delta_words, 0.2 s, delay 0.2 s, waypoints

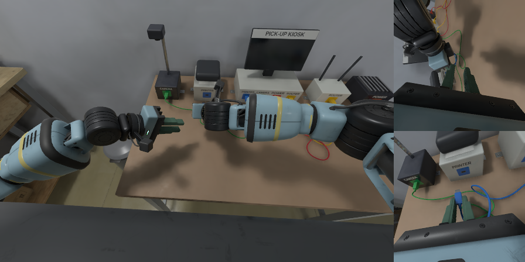R 29 450 423, -12 65 75, 99 11 6, 15. L -61 399 299, 77 51 39, -45 86 -23, 22. Base. Head 3 55. Camera 517, 0 82 57, 100 0 0

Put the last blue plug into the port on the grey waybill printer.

R right 12 down 19 away 50 tipaway 1 cw 6 tipright 6 close 15 L right 0 tipaway 0 B500500500 E502498
